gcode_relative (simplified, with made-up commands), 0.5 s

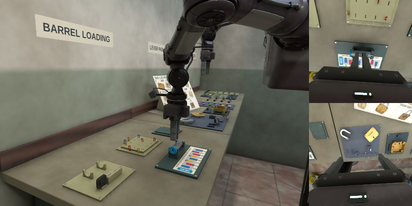R 417 -316 287, 0 0 -100, 0 -100 0, 110. L 403 217 77, 0 0 -100, -2 -100 0, 10. Base. Camera 185 856 325, 42 -89 -19, -90 -43 3

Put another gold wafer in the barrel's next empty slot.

T1 G91 G1 X0.4 Y0.0 Z-0.2
T2 G91 G1 X84.5 Y10.2 Z1.5 A-0.3 B1.3 C0.0 S10.2
